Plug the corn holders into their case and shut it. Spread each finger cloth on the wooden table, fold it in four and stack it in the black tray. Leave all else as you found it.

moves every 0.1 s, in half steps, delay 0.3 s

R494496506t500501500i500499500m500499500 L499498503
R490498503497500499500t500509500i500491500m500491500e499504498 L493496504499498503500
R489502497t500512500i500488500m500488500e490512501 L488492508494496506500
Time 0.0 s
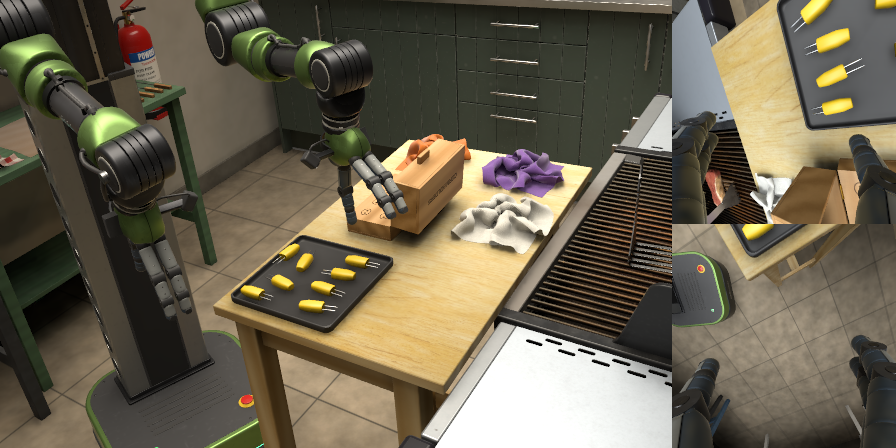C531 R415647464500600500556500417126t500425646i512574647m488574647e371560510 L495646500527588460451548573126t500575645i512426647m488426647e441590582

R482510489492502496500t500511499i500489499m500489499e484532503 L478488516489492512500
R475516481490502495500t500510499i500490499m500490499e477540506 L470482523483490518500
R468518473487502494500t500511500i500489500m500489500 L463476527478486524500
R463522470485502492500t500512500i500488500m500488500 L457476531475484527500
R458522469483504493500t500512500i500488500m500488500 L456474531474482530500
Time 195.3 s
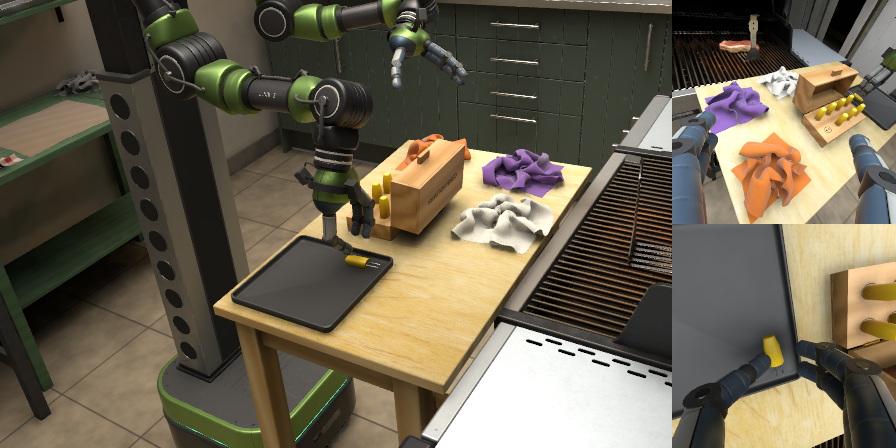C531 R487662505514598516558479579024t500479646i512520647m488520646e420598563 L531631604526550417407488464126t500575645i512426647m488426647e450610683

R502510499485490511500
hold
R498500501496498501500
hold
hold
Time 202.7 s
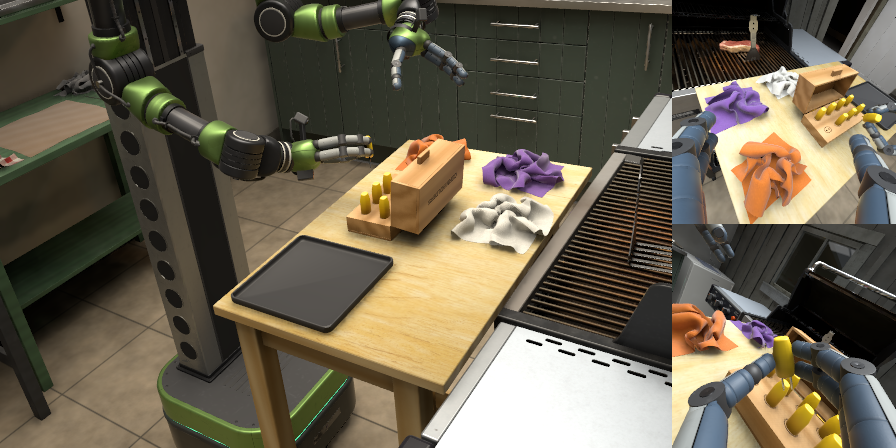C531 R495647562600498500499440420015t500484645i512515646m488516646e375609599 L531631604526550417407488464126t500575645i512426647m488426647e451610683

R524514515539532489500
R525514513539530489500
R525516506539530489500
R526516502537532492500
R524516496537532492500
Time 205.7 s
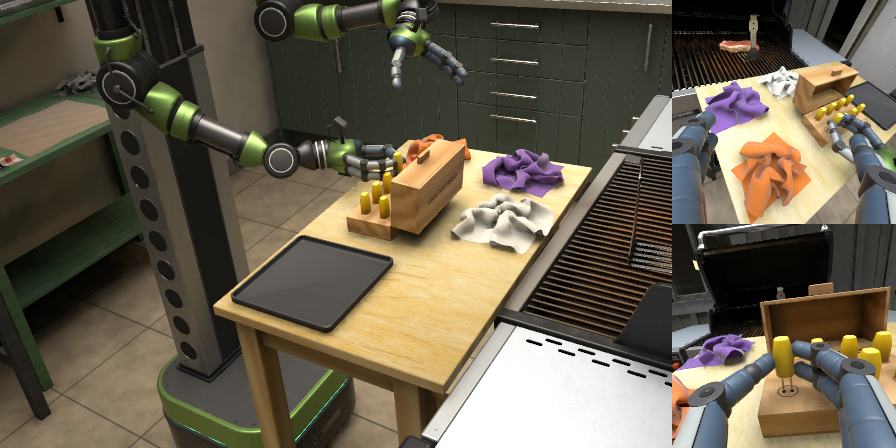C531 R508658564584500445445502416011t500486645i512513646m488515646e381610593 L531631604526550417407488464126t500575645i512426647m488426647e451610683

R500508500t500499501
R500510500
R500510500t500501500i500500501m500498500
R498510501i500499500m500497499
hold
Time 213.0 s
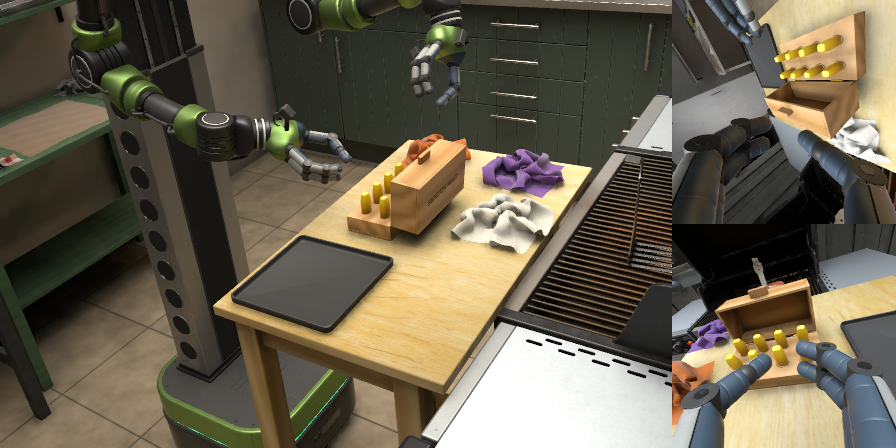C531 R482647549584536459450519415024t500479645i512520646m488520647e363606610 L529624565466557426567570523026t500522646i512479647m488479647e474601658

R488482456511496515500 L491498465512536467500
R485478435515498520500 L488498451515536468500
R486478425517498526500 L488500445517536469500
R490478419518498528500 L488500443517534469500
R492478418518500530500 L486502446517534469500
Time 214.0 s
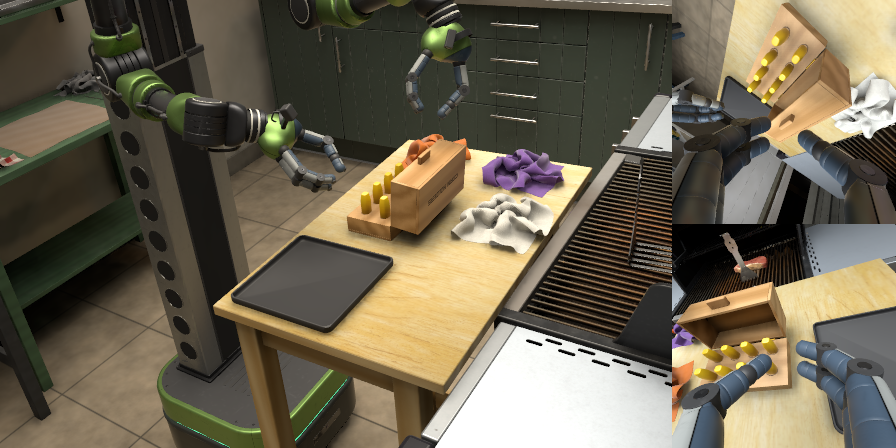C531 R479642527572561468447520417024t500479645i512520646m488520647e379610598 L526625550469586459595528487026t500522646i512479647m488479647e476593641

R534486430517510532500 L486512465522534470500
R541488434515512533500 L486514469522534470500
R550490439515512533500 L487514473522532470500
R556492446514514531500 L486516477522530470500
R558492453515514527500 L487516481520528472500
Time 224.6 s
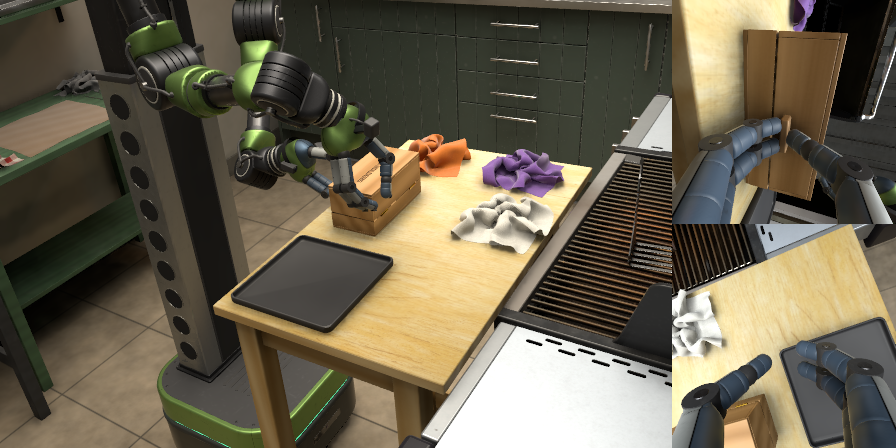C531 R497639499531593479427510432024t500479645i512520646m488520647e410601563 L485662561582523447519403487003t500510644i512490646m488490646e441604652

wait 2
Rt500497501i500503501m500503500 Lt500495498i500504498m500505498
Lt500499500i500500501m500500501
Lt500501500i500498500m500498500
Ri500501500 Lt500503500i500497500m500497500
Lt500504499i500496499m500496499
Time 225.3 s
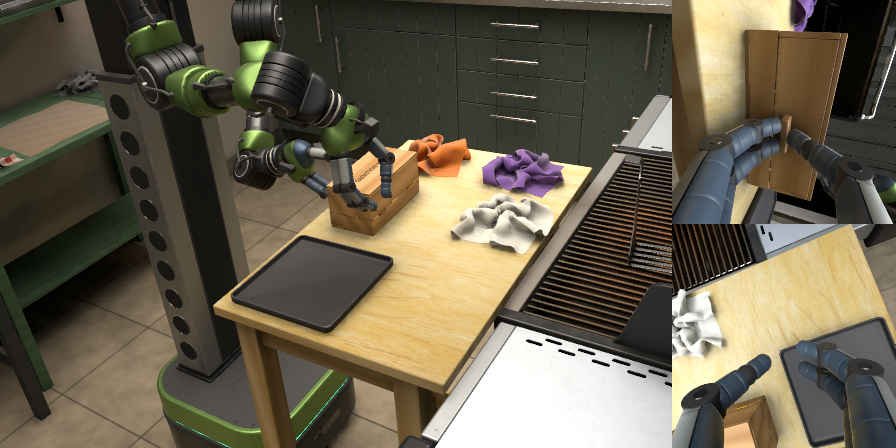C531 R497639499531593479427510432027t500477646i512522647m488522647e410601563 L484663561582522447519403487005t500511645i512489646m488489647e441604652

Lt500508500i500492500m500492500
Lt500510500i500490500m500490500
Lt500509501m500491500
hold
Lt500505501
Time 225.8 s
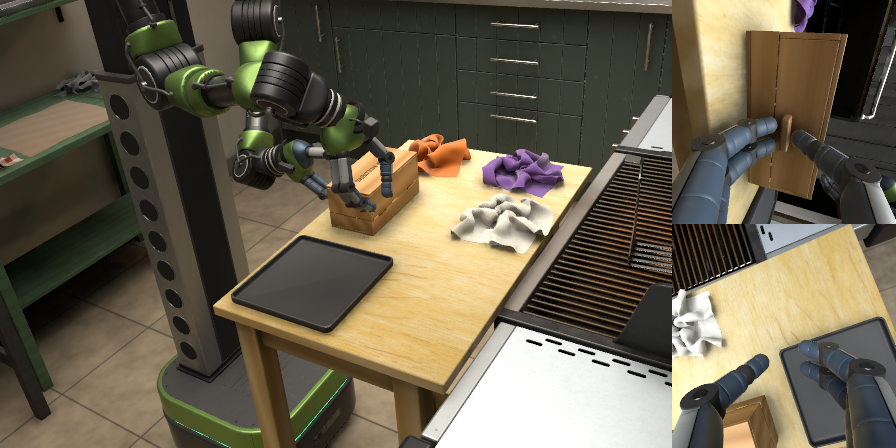C531 R497639499531593479427510432029t500477646i512523647m488523647e410601563 L484663561582523447519403487021t500519644i512481646m488481646e441604652

L494496506t500504501
L485494511t500504501
L475492519
L470490523498500501500t500501500
L474484523493502504500t500499500
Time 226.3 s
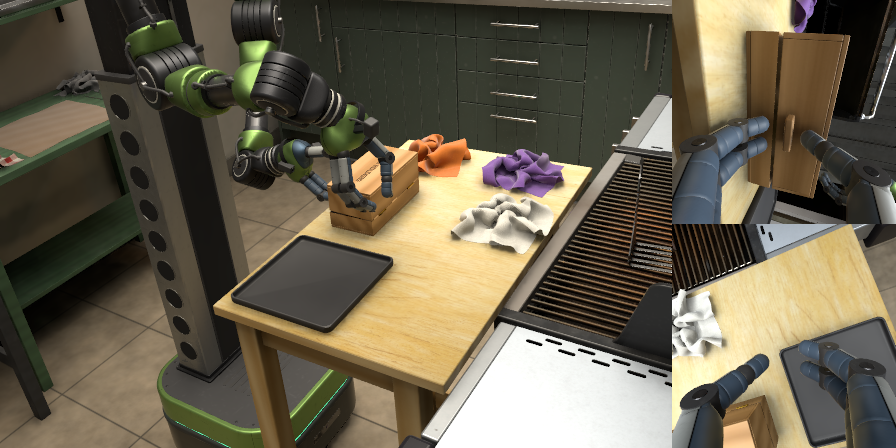C531 R497639499531593479427510432029t500477646i512523647m488523647e410601563 L483662562582523447519403487033t500526646i512477646m488476646e441604653

L484476522484504509500
L497468522477506518500t500498500
L503460522468506523500
L507458523465506528500
L509458520464508531500
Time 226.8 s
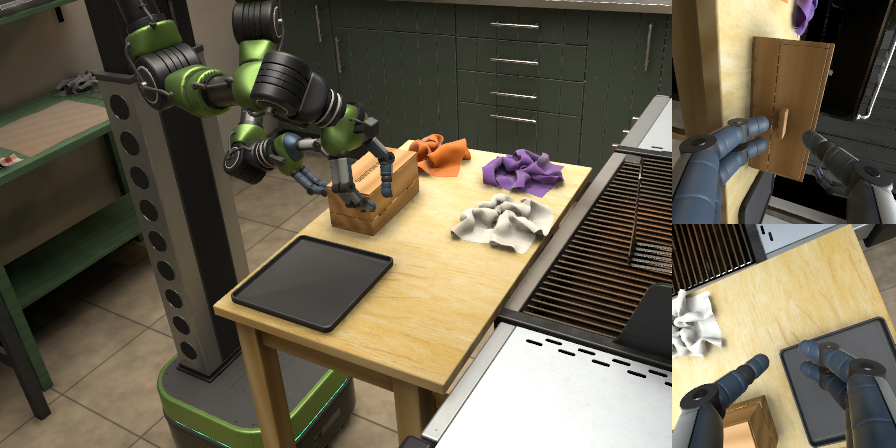C531 R497639499531593479427510432029t500477646i512523647m488523647e410601563 L479660565580523445522403492033t500526646i512477646m488476646e440607660

L509460520463508533500
L511462520463508533500
L510464518463506533500
L512468517464504533500
L511470515464504533500
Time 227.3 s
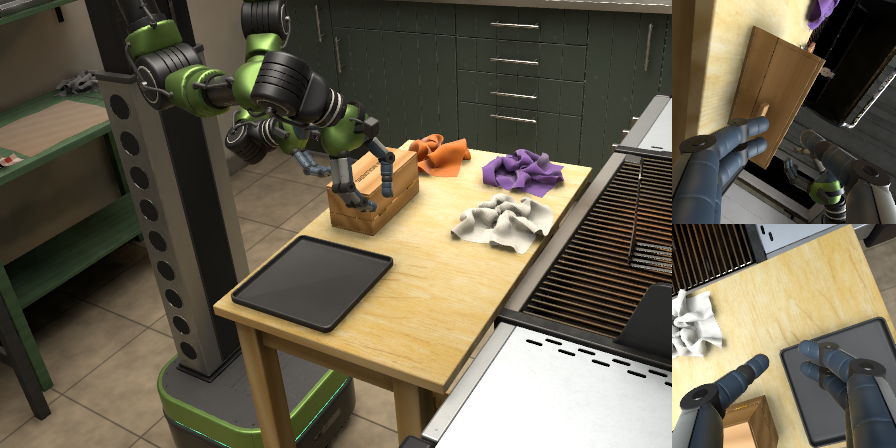C531 R497639499531593479427510432029t500477646i512523647m488523647e410601563 L480652569572525435543411513032t500525646i512477646m488476646e443609675

L511472515463504533500
L511474515463504533500
L511476513463504533500
L513478513463502533500
L512478511463502533500
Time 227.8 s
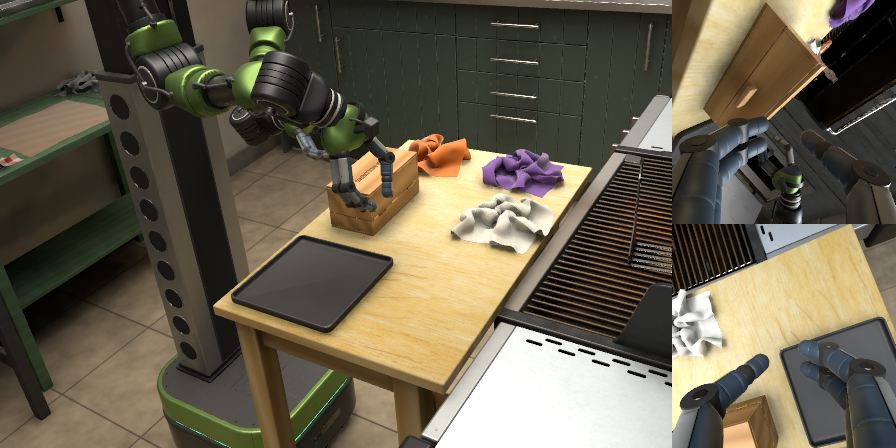C531 R497639499531593479427510432029t500477646i512523647m488523647e410601563 L482645572563523426563430533032t500525646i512477646m488476646e444610685

L512480511464500533500
L512482511464500533500
L512482511463500533500
L511484509463498533500
L511484509463498533500
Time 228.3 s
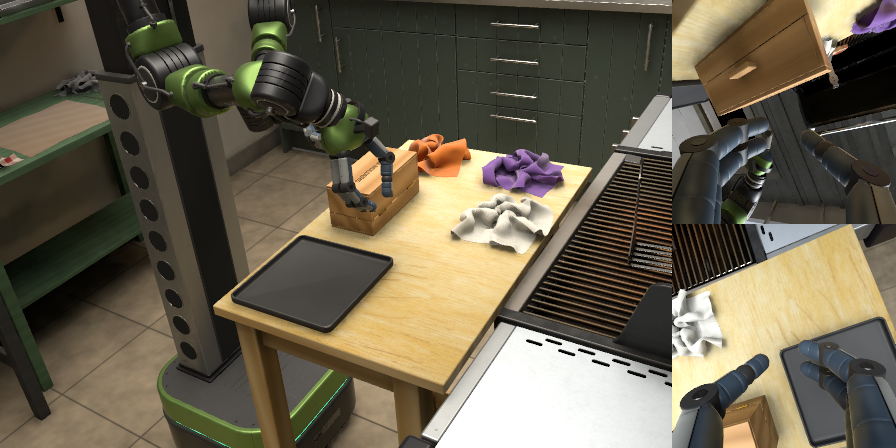C531 R497639499531593479427510432029t500477646i512523647m488523647e410601563 L485641574557517420578458547032t500525646i512477646m488476646e445610691

L513484506463496533500
L513486506463496533500
L510486505462496531500
L510488505462496531500
L510488505462494531500
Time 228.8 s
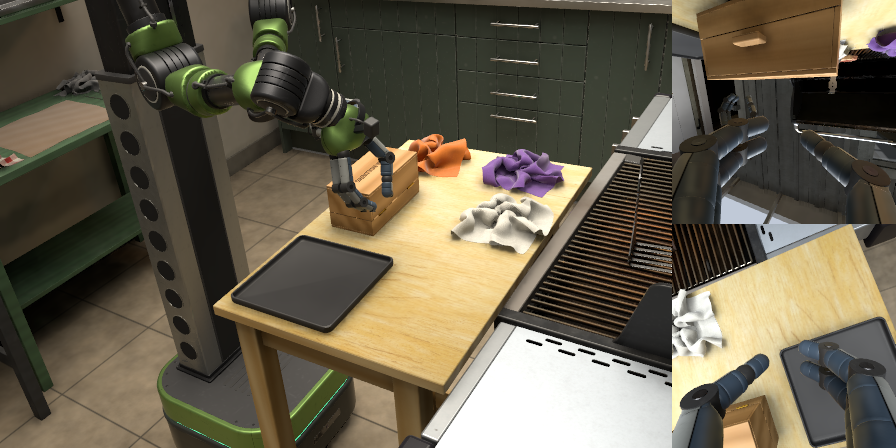C531 R497639499531593479427510432029t500477646i512523647m488523647e410601563 L488638575555508417583492555032t500525646i512477646m488476646e445609694

L512490504463494533500
L512490504464492533500
L510490505464492531500
L509490503462490531500
L509490501462490531500
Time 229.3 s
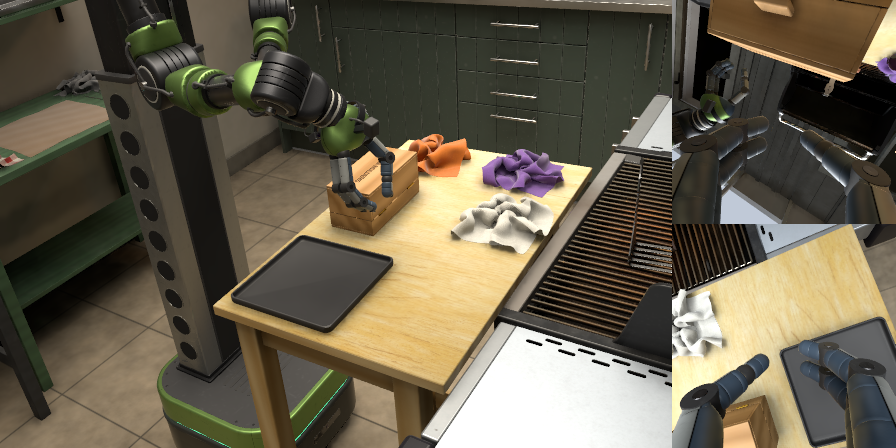C531 R497639499531593479427510432029t500477646i512523647m488523647e410601563 L491635575558498418578529555032t500525646i512477646m488476646e444609695

L511492501462490531500
L511492501464490531500
L509492501464490531500
L509492501464488531500
L509492501464488531500
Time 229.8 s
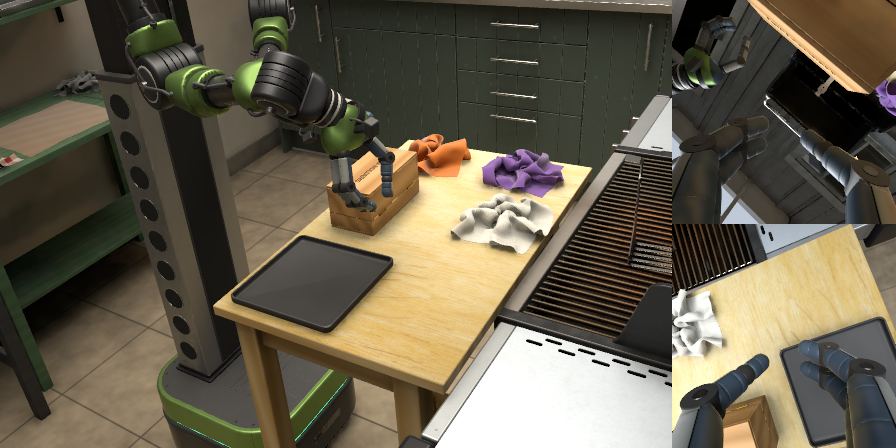C531 R497639499531593479427510432029t500477646i512523647m488523647e410601563 L493633576564491424566557549032t500525646i512477646m488476646e444609694

L508492499464486531500
L508494499464486531500
L508494498468488525500
L504496501
hold
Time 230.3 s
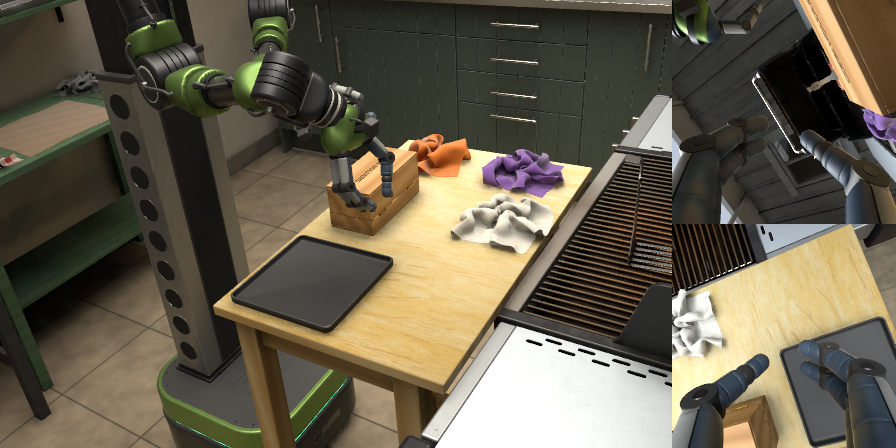C531 R497639499531593479427510432029t500477646i512523647m488523647e410601563 L495632575574487434545583534032t500525646i512477646m488476646e444610692

hold
hold
L503498501489496510500
L506496498477490520500
L508494498468486530500
L508494498466484530500
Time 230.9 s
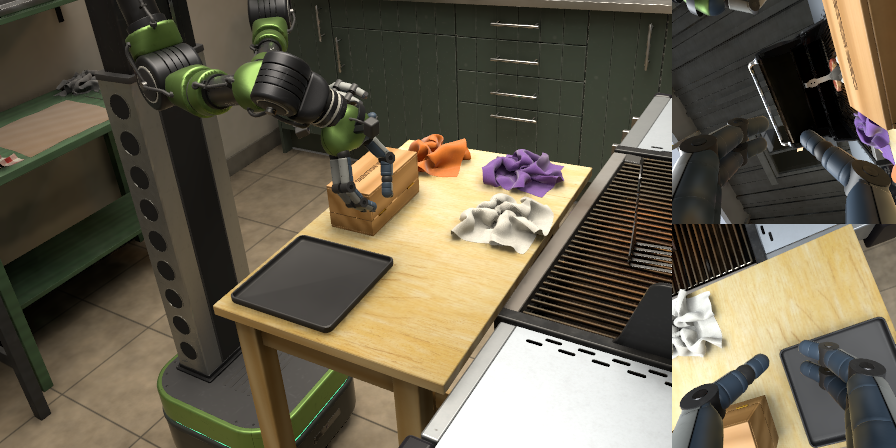C531 R497639499531593479427510432029t500477646i512523647m488523647e410601563 L496631575577486437538588528032t500525646i512477646m488476646e444610691

L508494498466484530500
L507492496466482530500
L507492496464482531500
L507494496464482533500
L509496495466480532500
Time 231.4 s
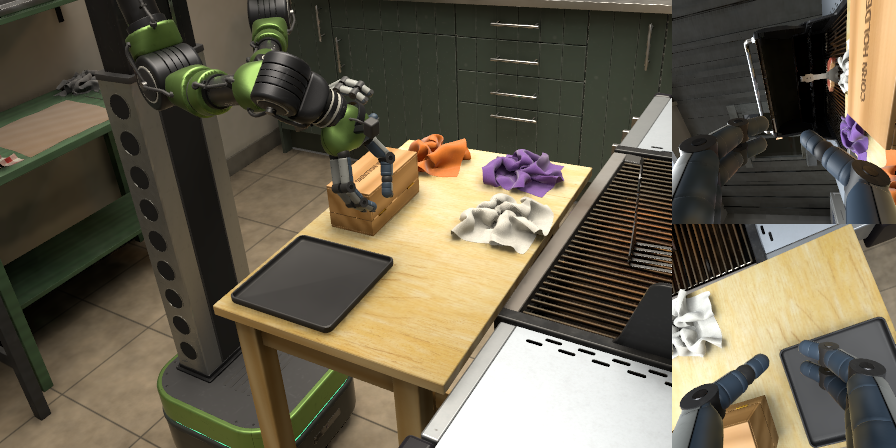C531 R497639499531593479427510432029t500477646i512523647m488523647e410601563 L498631575585490448517598509032t500525646i512477646m488476646e444610687

L509494495466480532500
L509494495468480530500
L507494496468480530500
R503496503501500502500 L506494494468480531500
R508492506 L506494494466478532500
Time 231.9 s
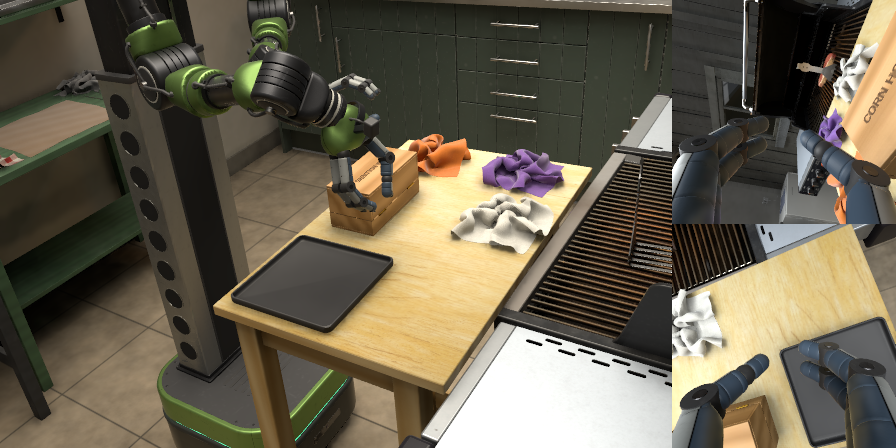C531 R497639499531593479427510432029t500477646i512523647m488523647e410601563 L500630573592498461497599488032t500525646i512477646m488476646e444610684

R513488506503498503500 L506494494468478531500
R516488510504498505500 L508494493468478531500
R518488509504498505500 L508494493468478531500
R518486511502498506500 L508496493469478533500
R518486511502498506500 L508494493471478533500
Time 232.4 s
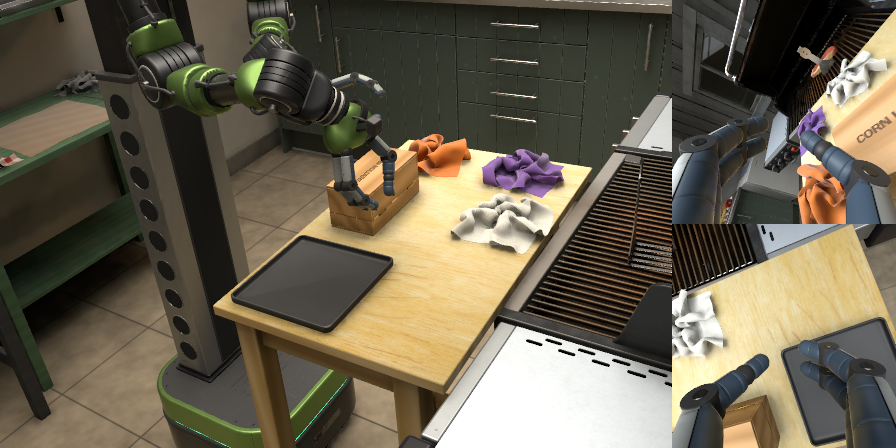C531 R499638500530593480427509432029t500477646i512523647m488523647e411601562 L502629572596512475479591463032t500525646i512477646m488476646e445610679

R519486513502498506500 L508494493471476533500
R519488513504498505500 L508494491471476533500
R519486513504498505500 L508496491471476533500
R519488513504498505500 L507494489471476533500
R519488513504498505500 L508496491473476532500
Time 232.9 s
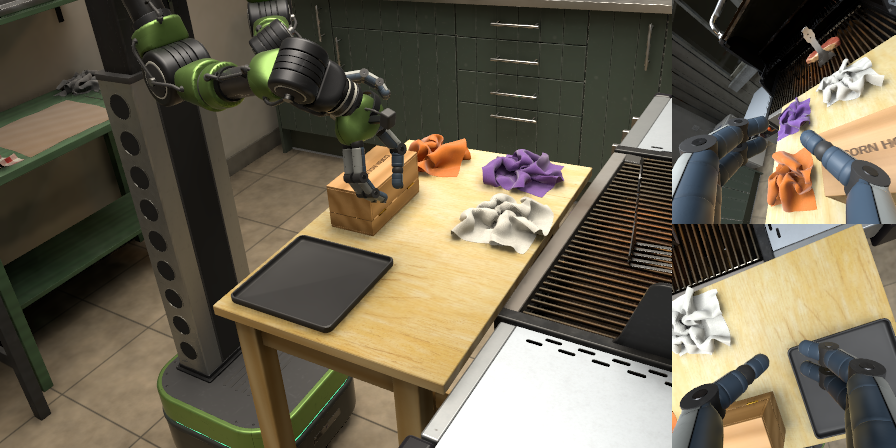C531 R503636502526595483428508431029t500477646i512523647m488523647e416598560 L504629570594532487467572438032t500525646i512477646m488476646e446609673

R520488515504498505500 L507494489473476534500
R520488517502498506500 L507496489473474534500
R520488517502498508500 L506496487476474535500
R522488516502498508500 L506496487476474535500
R523490518504498507500 L506496487476474535500
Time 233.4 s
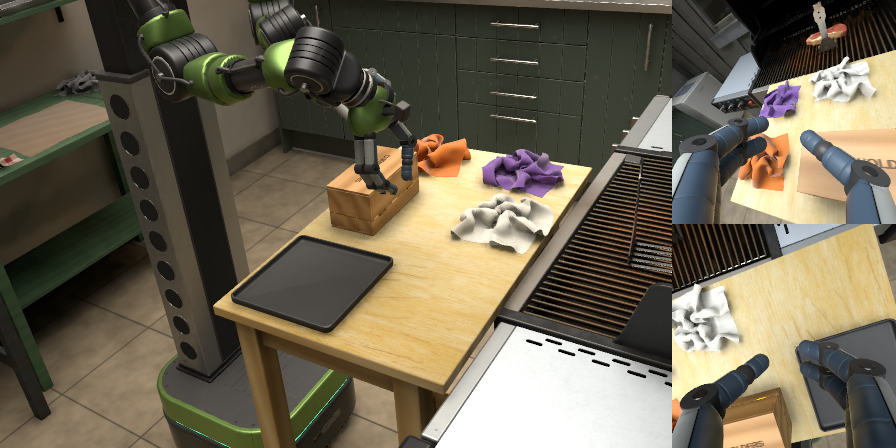C531 R507634503523596486428507431029t500477646i512523647m488523647e419596558 L505629568587550494465551422032t500525646i512477646m488476646e447608669

R521490520504498507500 L506496485476474535500
R521490520504498507500 L508498485478474535500
R522490522504498507500 L507498483478474537500
R525492524504498507500 L507498483478474537500
R525492525504496507500 L505498482481474538500
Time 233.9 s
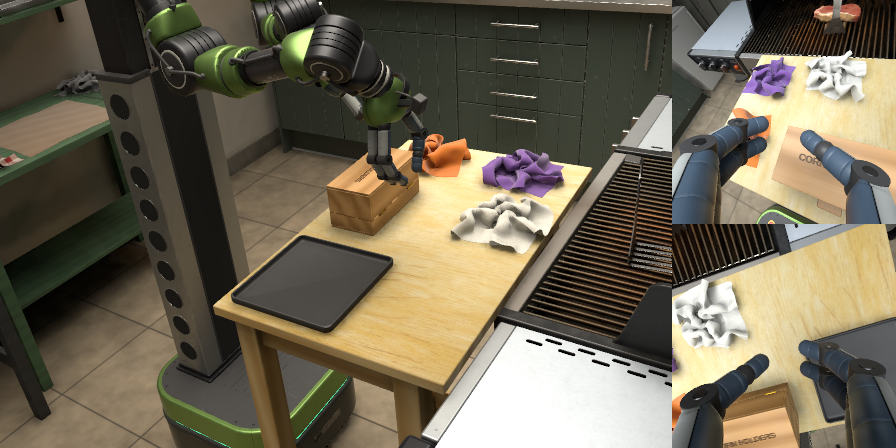C531 R512632507518598489429505430029t500477646i512523647m488523647e425593557 L507629564570571499472526407032t500525646i512477646m488476646e451607662

R525492525504496507500 L506498479481474538500
R526492527504498507500 L503498478483476539500
R529494530505498509500 L504498473486476540500
R530496534505498509500 L501500472486476540500
R531494538505496509500 L500500468488474542500
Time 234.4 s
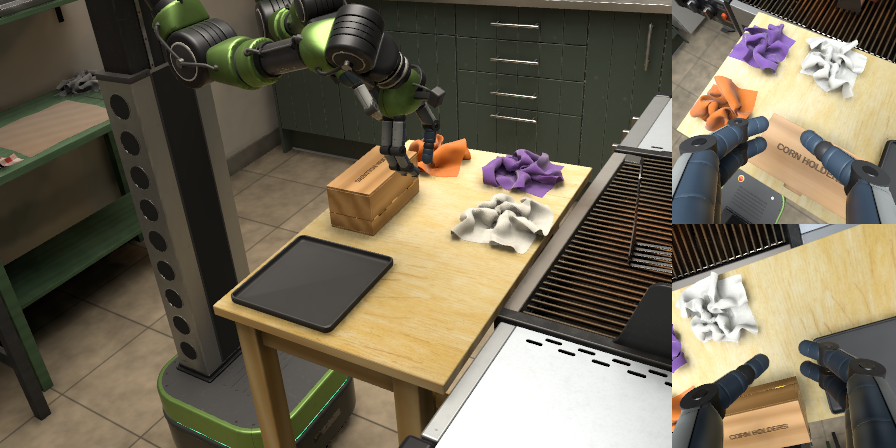C531 R516631511513599492430504428029t500477646i512523647m488523647e429590556 L507629561551586499485508401032t500525646i512477646m488476646e454605657

R533496542506496511500 L498502463493476542500
R534498546506496511500 L497502459497478541500
R535500549506496511500 L494502456499480540500
R534502546506496511500 L493502458501484535500
R528502541505496509500 L490500463503488528500
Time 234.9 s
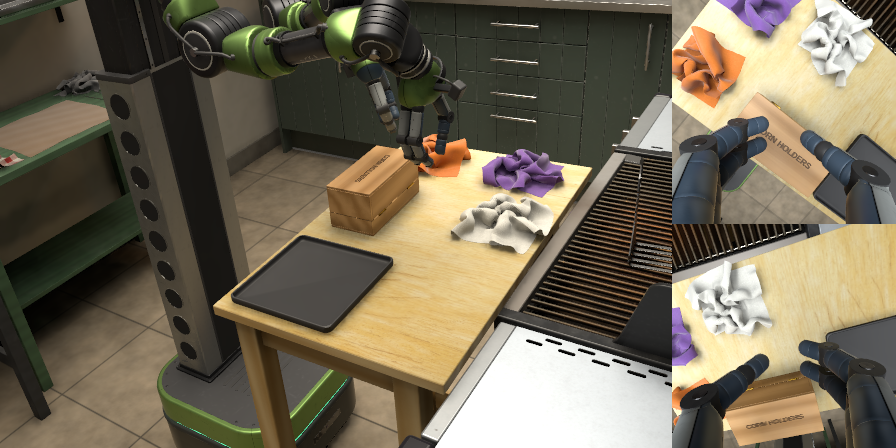C531 R523630518507600496431502427029t500477646i512523647m488523647e436586556 L507630554524597498502497400032t500525646i512477646m488476646e460601649

R518500528504498505500 L493500477
L494498489
hold
hold
hold
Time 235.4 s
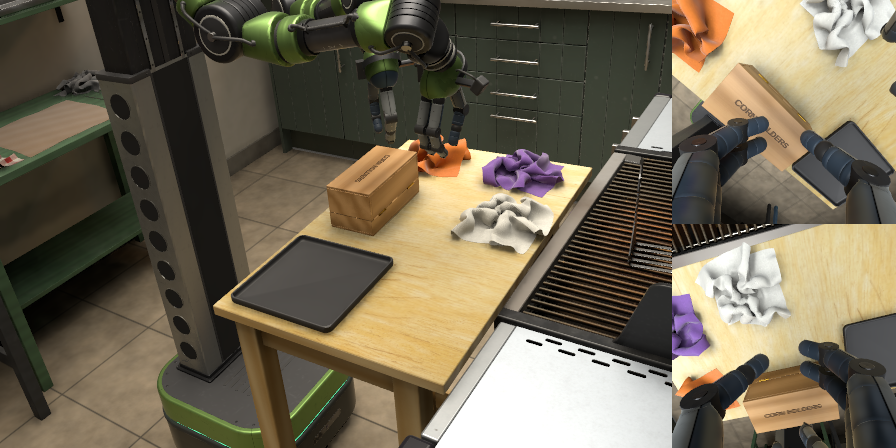C531 R529631526500600500433500425029t500477646i512523647m488523647e443580557 L506631545501600500514500401032t500525646i512477646m488476646e466595639

hold
R499498503 B503497502
B511490507
B522480515
B532471522
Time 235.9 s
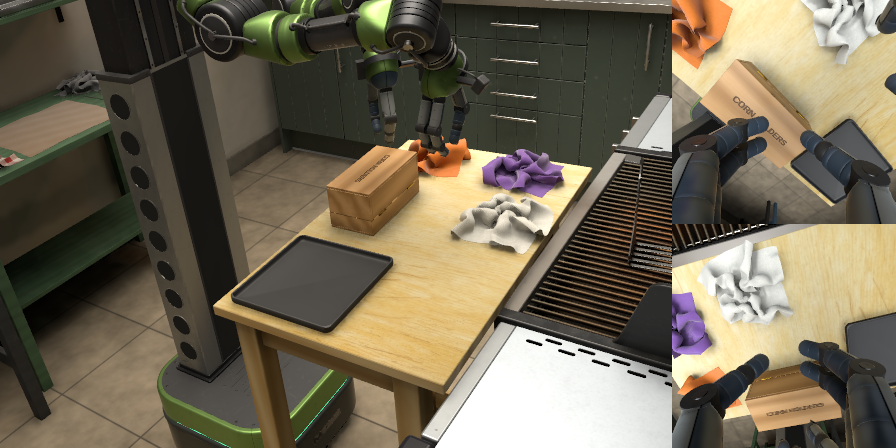C531 R529631527500600500433500425029t500477646i512523647m488523647e443580558 L505631545500600500514500401032t500525646i512477646m488476646e466595638

B539465527
B542463529
B541464528
B536467525
B528474520
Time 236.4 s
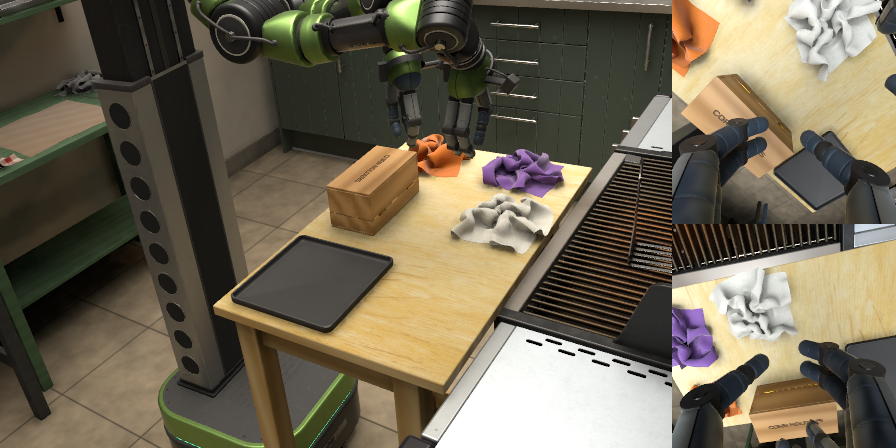C531 R541630519500600500438500421029t500477646i512523647m488523647e454580543 L516630536500600500520500402032t500525646i512477646m488476646e472594626

B518484513
hold
hold
hold
hold
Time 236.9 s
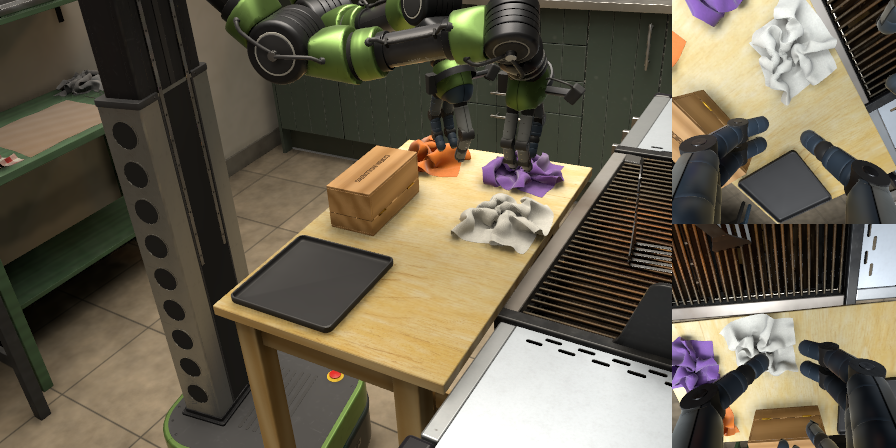C531 R559631507500600501445500416029t500477646i512523647m488523647e468581526 L533631522500600500529500404032t500525646i512477646m488476646e479595610

L503502495
hold
hold
hold
hold
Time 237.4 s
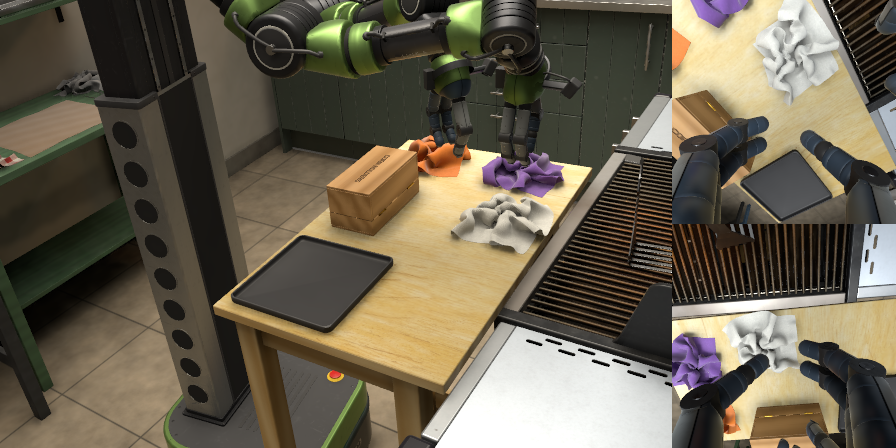C531 R558630509500600500445500416029t500477646i512523647m488523647e469580526 L532630524500600500528500404032t500525646i512477646m488476646e480595610

hold
hold
hold
hold
R498500501
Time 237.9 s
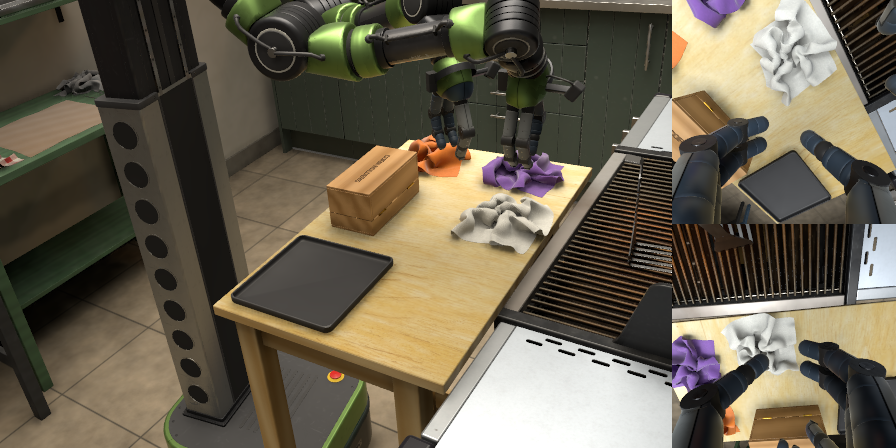C531 R559631508500600500445500416029t500477646i512523647m488523647e469580526 L532631523500600500528500404032t500525646i512477646m488476646e480595610

R497508503e504506499 L499508503e501508497
R497524503e504522499 L497524503e501524497
R497542503e504538499 L497542503e502540499
R499558503e506546498 L497558503e502550499
R499562503e504548499 L499564503e502554499
